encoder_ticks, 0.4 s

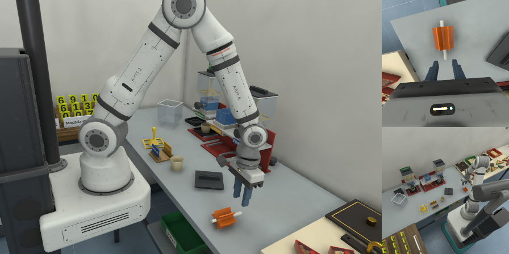R joints 34 26 125 0 29 153, 408 -234 87, 0 0 -100, 12 99 0, 34. Torso joints 454. Base. Camera -104 -694 585, 51 77 -38, 85 -52 7
2435,2343,3475,2048,2373,3787,34,454,0,0,2048

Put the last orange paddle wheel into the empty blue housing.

2435,2417,3477,2048,2298,3785,34,454,0,0,2048
